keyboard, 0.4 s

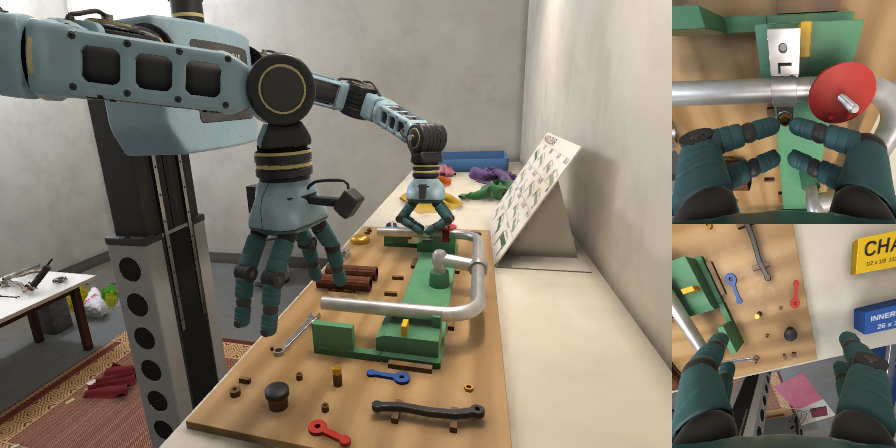R -58 199 438, -1 100 0, -54 0 -84, 112, tips 19 -66 131, 19 66 131, -19 66 131, -19 -66 131. L 186 292 911, -5 99 -12, 93 0 -35, 7, tips 19 12 109, 19 -11 109, -19 -11 109, -19 11 109. Base. Camera 364, -2 26 96, 100 6 0

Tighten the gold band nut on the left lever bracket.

L> x7 thumb 0 -5 0 index 0 5 0 middle 0 4 1 ring 0 -5 1
